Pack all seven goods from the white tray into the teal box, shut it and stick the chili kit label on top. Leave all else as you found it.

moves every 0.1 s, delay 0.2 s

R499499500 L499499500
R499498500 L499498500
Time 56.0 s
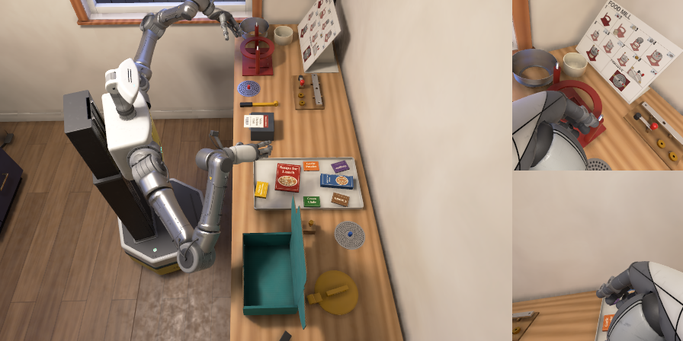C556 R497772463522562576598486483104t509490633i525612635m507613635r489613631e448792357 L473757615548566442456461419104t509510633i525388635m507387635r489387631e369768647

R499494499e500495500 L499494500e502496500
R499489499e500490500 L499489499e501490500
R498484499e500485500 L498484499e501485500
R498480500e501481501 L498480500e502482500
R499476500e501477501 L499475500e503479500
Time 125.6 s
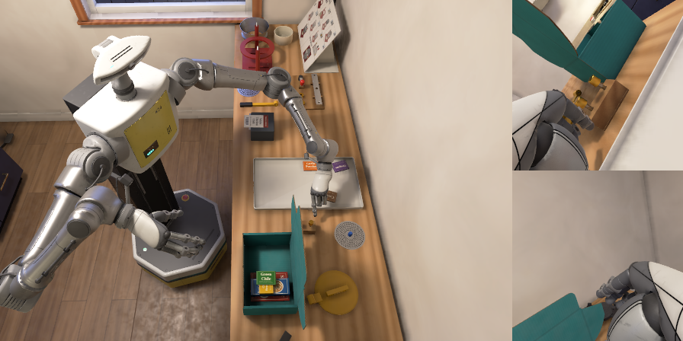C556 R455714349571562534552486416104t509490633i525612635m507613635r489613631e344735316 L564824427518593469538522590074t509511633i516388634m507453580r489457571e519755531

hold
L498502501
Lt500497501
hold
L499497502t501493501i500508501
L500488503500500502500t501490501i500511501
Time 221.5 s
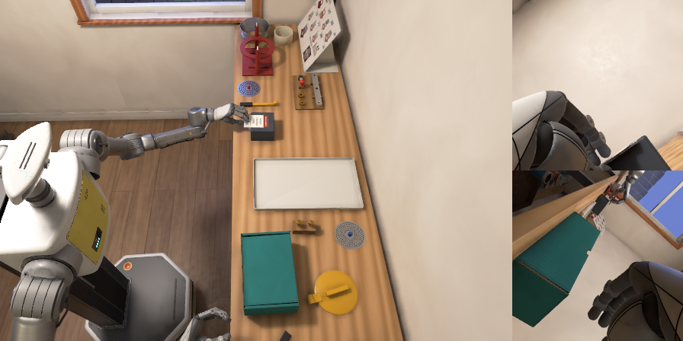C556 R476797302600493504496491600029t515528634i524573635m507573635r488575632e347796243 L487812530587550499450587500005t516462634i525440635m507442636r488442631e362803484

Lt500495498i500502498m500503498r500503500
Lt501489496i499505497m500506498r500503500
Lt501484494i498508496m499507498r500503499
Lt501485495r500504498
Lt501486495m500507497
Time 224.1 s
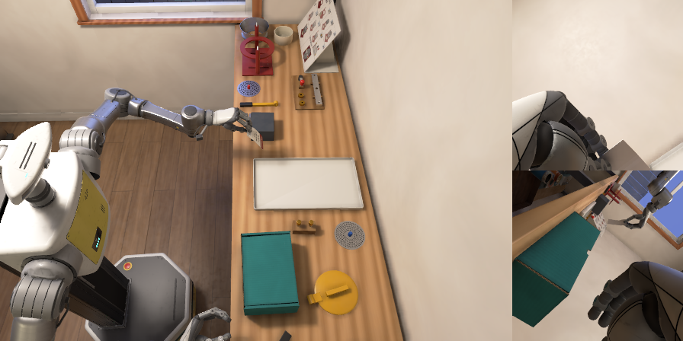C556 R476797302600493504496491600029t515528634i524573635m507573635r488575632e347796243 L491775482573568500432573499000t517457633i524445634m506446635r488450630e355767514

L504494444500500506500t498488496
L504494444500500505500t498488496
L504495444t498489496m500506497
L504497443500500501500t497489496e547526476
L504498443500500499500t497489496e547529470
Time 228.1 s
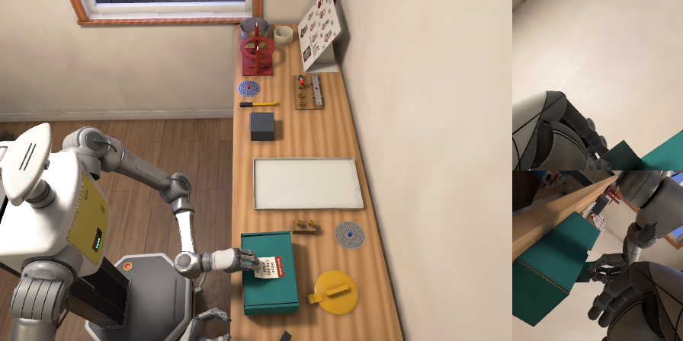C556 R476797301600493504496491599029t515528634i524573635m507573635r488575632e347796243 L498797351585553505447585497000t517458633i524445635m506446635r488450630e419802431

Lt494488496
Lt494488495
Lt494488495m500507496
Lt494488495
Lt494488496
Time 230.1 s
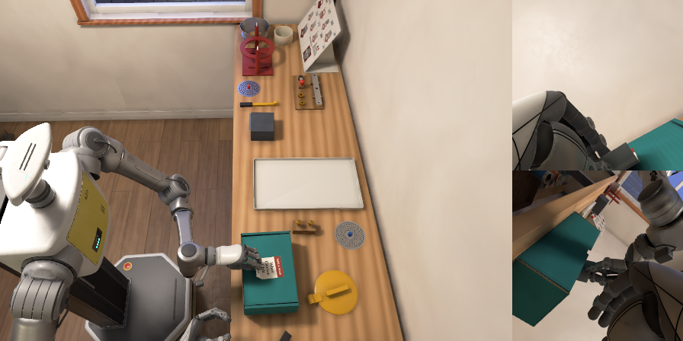C556 R476797301600493504496491599029t515528634i524573635m507573635r488575632e347796243 L500798351568573497427568488000t517459634i524442635m507444635r488447630e418803430

L507497501499502517500t497518499i500487500m500486500r500488501
L508498501499502517500t497519499i500488501m500488501r500486501
L508499502499502516500t497519498i500488500m500488500r500488500e517486493
L507499502499501516500t497518498i500489500m500489500r500485500e522481499
L508499502499501517500t497517498i500489500m500489500r500487500e525477501
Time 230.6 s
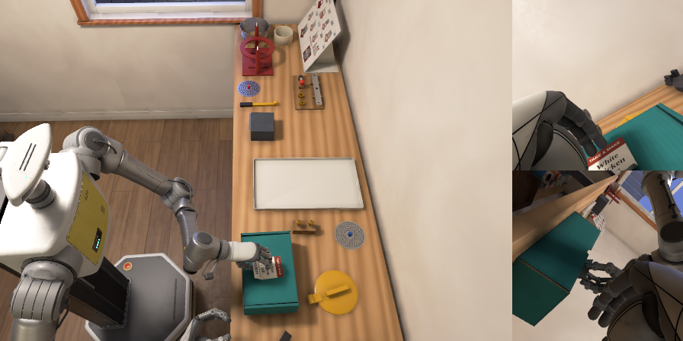C556 R476797301600493504496491599029t515528634i524573635m507573635r488575632e347796243 L503798351541591493409541490042t513483633i524424635m507424635r488427631e422800424

L508500501499502517500t498511499e525475502
L508501501499502517500t499505500e524475503
L507501501499502517500t500499500e522474502
L507502501499502517500t501495501e521474502
L508503501499502516500t501494501e520473501
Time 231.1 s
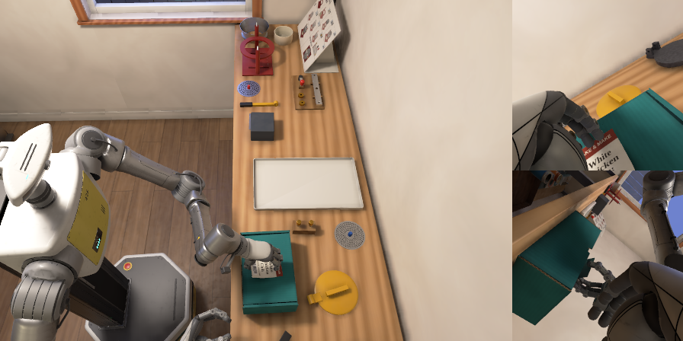C556 R476797301600493504496491599029t515528634i524573635m507573635r488575632e347796243 L507799351511599491401510493073t510501631i524412636m507412635r488411631e434788425

L508504501499502516500t501493501e519473500
L505502500499501513500t501494501e514478499
Lt501494501e507490499
L500501501499500501500t501494500
Lt500493501i500503500m500502500r500502500
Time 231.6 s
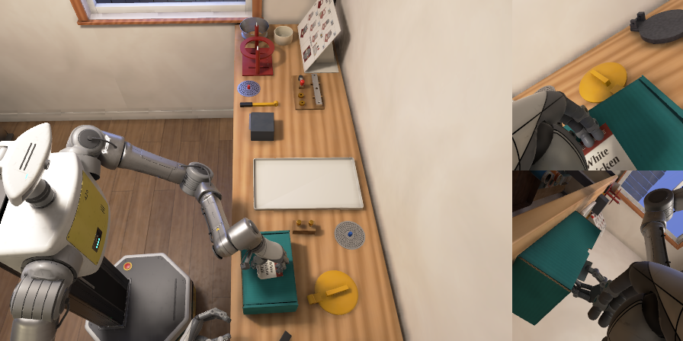C556 R476797301600493504496491599029t515528634i524573635m507573635r488575632e346796243 L509801351483598489402483496066t511493633i524412636m507412635r488411631e444775425

Lt501488500i500507499m500504499r500506500
L499502500t500491501i500504500m500502500r500504500
L498503500t499500501i500494501m500493500r500494501e501498503
L497504500t498511501i500483501m500484501r500483500e502496505
L496504500t498513500i500482500m500484500r500482500e502496506
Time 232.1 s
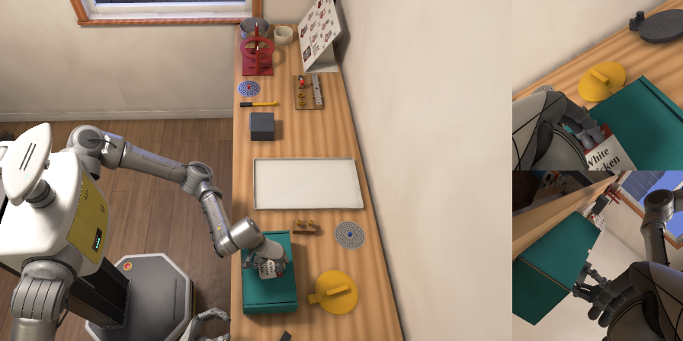C556 R476797301600493504496491599029t515528634i524573635m507573635r488575632e347796243 L509800351483598489402482496056t512487633i524416635m507414635r488416631e444774425

L496503501t498512499i500487499m500484500e502496506
L496503501t498511498i501488498m500484500r500490499e503496505
L497504501t499507499i501491498m500485500r500491499e503495505
L497504501t500501500i500498500m500486501r500492499e503494505
L496503502t500498501i500501501m500486501e502496504
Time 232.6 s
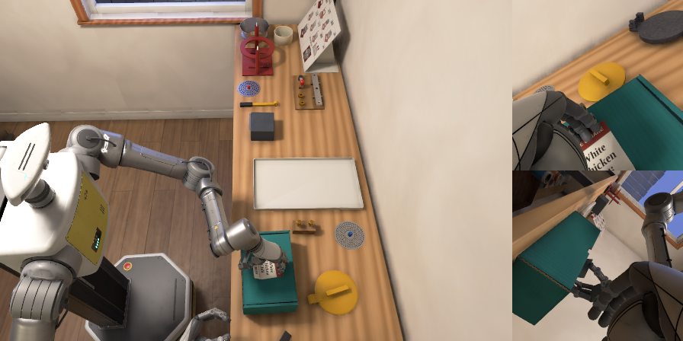C556 R476797301600493504496491599029t515528634i524573635m507573635r488575632e347796243 L508801350484598489401484496088t510503633i525396635m507402634r488397631e446772429

L496503502i500503501m500486501
L497500502m500487500r500503500
L497495501t500499500r500504501
L496491501m500491500
L492489500m500501501r500502500
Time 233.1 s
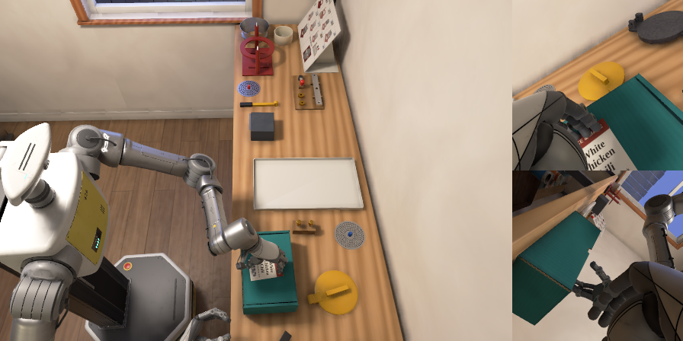C556 R476797301600493504496491599029t515528634i524573635m507573635r488575632e347796243 L506800350484598489401484496092t510502634i525396636m507391635r488393631e447770431

L484491500m500508501
L474495500m500510500
L474501500
L483507500
L493511500
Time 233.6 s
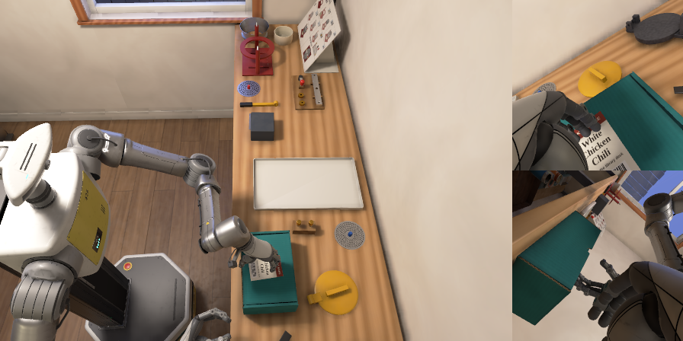C556 R476797301600493504496491599029t515528634i524573635m507573635r488575632e346796243 L498796350484598488402483496090t510501634i525396636m507395635r488396631e446771432

L497512500
L498509500
L498504501
L498500501
L499494501
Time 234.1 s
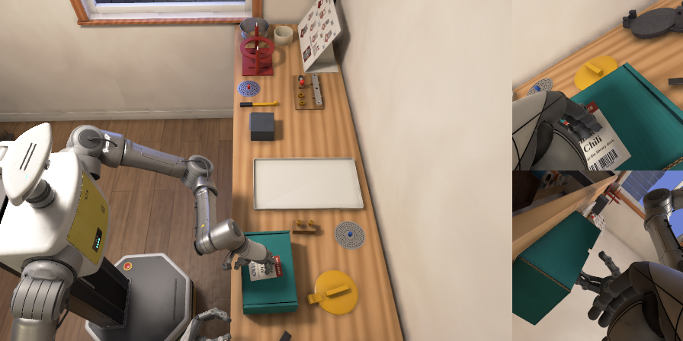C556 R476797301600493504496491599029t515528634i524573635m507573635r488575632e347796243 L496801350484598489401484496089t510501634i525396636m506396634r488396631e444774432

L498490501m500501501e505493500
L494488501
L484491500
L473495499
L472501499
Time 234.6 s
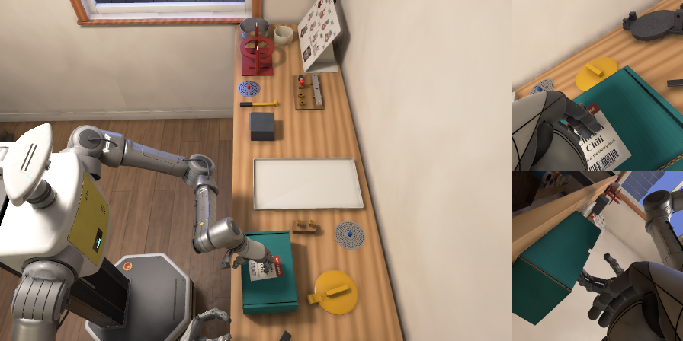C556 R476797301600493504496491599029t515528634i524573635m507573635r488575632e347796243 L494797350484598489402483496089t510501634i525396636m507396635r488396631e445773433

L482507500
L492511501
L497512501
L499509501
hold
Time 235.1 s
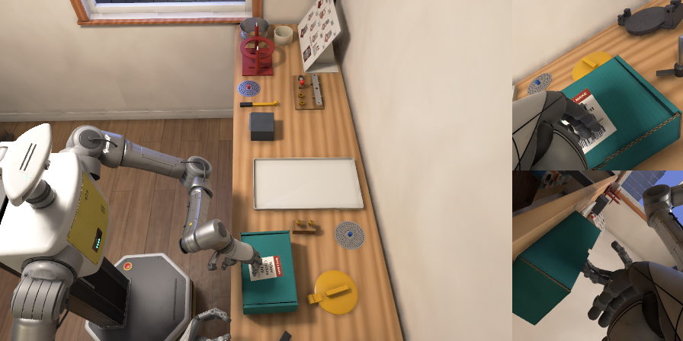C556 R476797301600493504496491599029t515528634i524573635m507573635r488575632e347796243 L485800349484598489402483496089t510501634i525396636m507396636r488396631e442778433

hold
hold
L499493501t500502500i500498500m499497501r500498500
L499483504500500500500t499504500i500496500m499494501r500496500
L499471512500499496500m500495500
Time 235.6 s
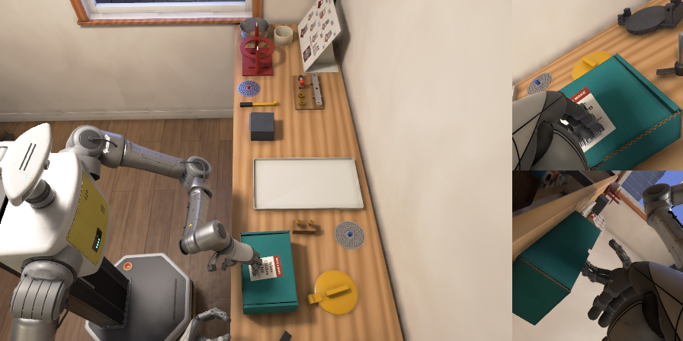C556 R476797301600493504496491599029t515528634i524573635m507573635r488575632e347796243 L485801349484598489401484496089t510501634i525396636m507397635r488396631e441778434

L499465523500499492500m500498500e505487518
L499468533500499488500e502489530
L499475539500498485500m500501500
L499480542500498484500
L500480541501498484500
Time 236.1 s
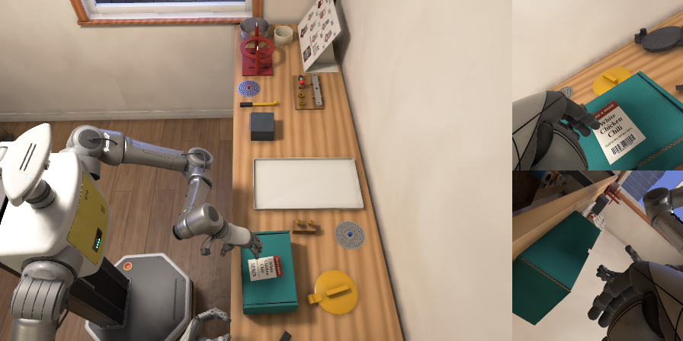C556 R476797301600493504495491599029t515528634i524573635m507573635r488575632e346796243 L486786360499599489400498494097t509505634i525392636m506392636r488392631e443774441

L499480540501498484500
L499482537501498485500e488494537
L499486530501499488500
L499491521500499492500
L500495511
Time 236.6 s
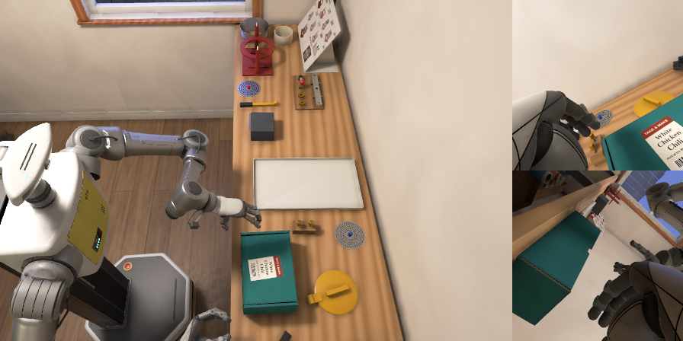C556 R476797301600493504495491599029t515528634i524573635m507573635r488575632e347796243 L487776380528596490404527491097t509506634i525392636m506392636r488392631e438772461

L500498504500500499500
hold
hold
hold
hold
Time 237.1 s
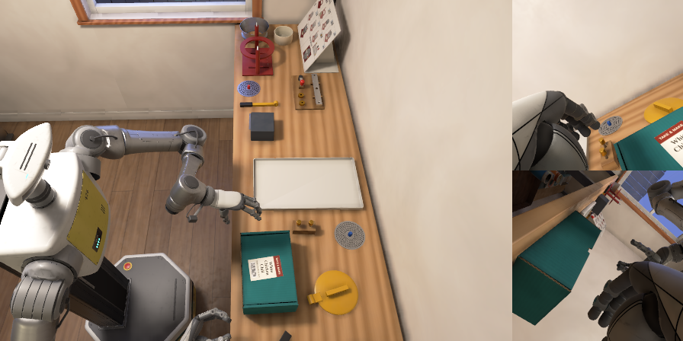C556 R476797301600493504496491599029t515528634i524573635m507573635r488575632e347796243 L488774384533594490406532491097t509506634i525392636m506392636r488392631e435772467

hold
hold
hold
hold
hold
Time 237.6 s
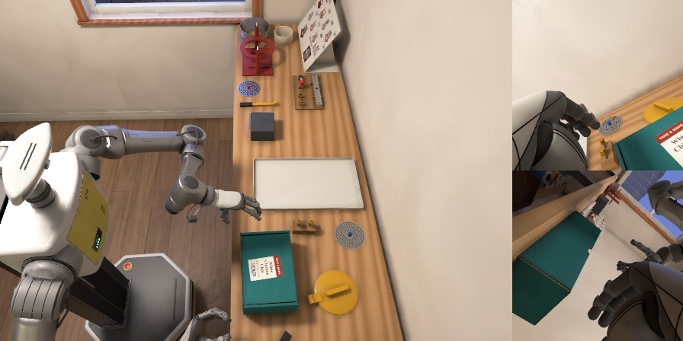C556 R476797301600493504496491599029t515528634i524573635m507573635r488575632e347796243 L488774384533594490406532491097t509506634i525392636m506392636r488392631e435772467

hold
hold
hold
hold
hold
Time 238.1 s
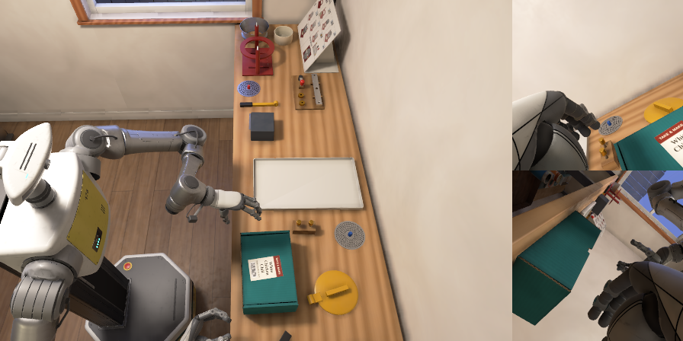C556 R476797301600493504496491599029t515528634i524573635m507573635r488575632e347796243 L488774384533594490406532490097t509506634i525392636m506392636r488392631e435772467

done
